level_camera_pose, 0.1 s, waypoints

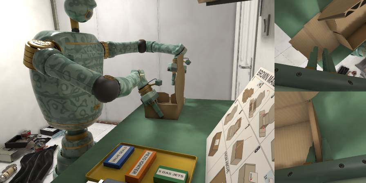R 97 322 866, 50 84 -21, -33 -3 -94, 10. L 223 241 1170, -19 96 -21, -92 -25 -31, 13. Base. Camera 349, -1 23 97, 100 6 0
R524581467550584479467497406010 L556560542481596479408475469013 B500500500

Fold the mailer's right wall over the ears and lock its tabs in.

R524582467551583478467496406008 L557560545479595477412471462013
